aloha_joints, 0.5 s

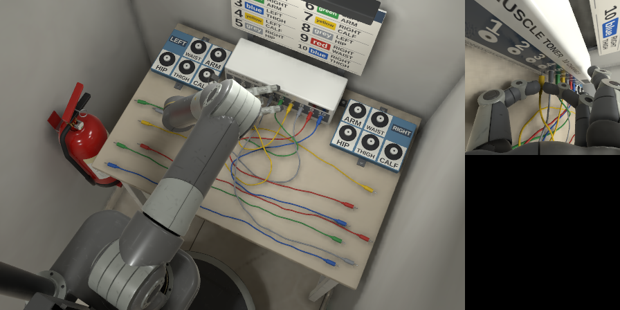R joints 3 79 33 100 75 -97 32, 695 80 50, 73 -48 -48, 8 -65 76, 3, tips 0 -16 160, 30 93 176, 0 10 160, -30 93 177. Torso joints 946. Base. Camera 61 -271 1470, 29 21 -93, 52 -85 -3
[0.052, 1.379, 0.576, 1.743, 1.316, -1.690, 0.552, 0.02, 0.000, -0.016, 0.160, 0.030, 0.093, 0.176, 0.000, 0.010, 0.160, -0.030, 0.093, 0.177, 0.946, 0.000, 0.000, 0.000]

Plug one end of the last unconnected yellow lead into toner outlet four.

[0.051, 1.381, 0.584, 1.703, 1.330, -1.661, 0.501, 0.00, 0.000, -0.006, 0.153, 0.030, 0.093, 0.177, 0.000, 0.000, 0.154, -0.030, 0.093, 0.177, 0.946, 0.000, 0.000, 0.000]
